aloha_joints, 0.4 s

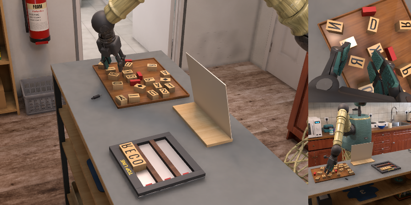R joints 134 22 -28 85 -22 -55 -60, 642 -729 72, -33 -27 -91, -63 78 0, 52. Torso joints 586. Base. Camera 1303 589 752, -47 -72 -51, -85 53 4
[2.342, 0.382, -0.489, 1.489, -0.386, -0.952, -1.040, 0.46, 0.586, 0.000, 0.000, 0.000]

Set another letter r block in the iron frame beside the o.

[2.318, 0.388, -0.479, 1.493, -0.395, -0.919, -1.045, 0.46, 0.586, 0.000, 0.000, 0.000]
